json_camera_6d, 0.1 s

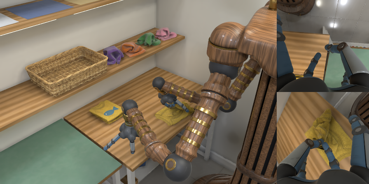R 247 80 1862, 43 47 77, -59 79 -16, 0, tips 0 -9 179, 116 0 177, 0 9 180, -115 0 177. L -35 312 1484, 3 83 55, 11 55 -83, 26, tips 0 23 179, 146 0 157, 0 -23 179, -146 0 158. Base. Camera 1196, -3 -83 -55
{"right": {"position": [0.247, 0.080, 1.862], "rotation": [0.685, 0.384, -0.619, -0.588, 0.793, -0.159], "gripper": 0.000, "thumb": [0.000, -0.009, 0.179], "index": [0.116, 0.000, 0.177], "middle": [0.000, 0.009, 0.180], "ring": [-0.115, 0.000, 0.177]}, "left": {"position": [-0.035, 0.312, 1.484], "rotation": [0.994, -0.084, 0.071, 0.106, 0.547, -0.830], "gripper": 0.026, "thumb": [0.000, 0.023, 0.179], "index": [0.146, 0.000, 0.157], "middle": [0.000, -0.023, 0.179], "ring": [-0.146, 0.000, 0.158]}, "base": [0.000, 0.000, 0.000]}

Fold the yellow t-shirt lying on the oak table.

{"right": {"position": [0.232, 0.093, 1.854], "rotation": [0.684, 0.386, -0.619, -0.577, 0.806, -0.135], "gripper": 0.000, "thumb": [0.000, 0.023, 0.155], "index": [0.116, 0.000, 0.177], "middle": [0.000, -0.038, 0.139], "ring": [-0.116, 0.000, 0.177]}, "left": {"position": [-0.034, 0.312, 1.484], "rotation": [0.994, -0.084, 0.071, 0.106, 0.548, -0.830], "gripper": 0.026, "thumb": [0.000, 0.023, 0.179], "index": [0.146, 0.000, 0.157], "middle": [0.000, -0.023, 0.179], "ring": [-0.146, 0.000, 0.157]}, "base": [0.000, 0.000, 0.000]}
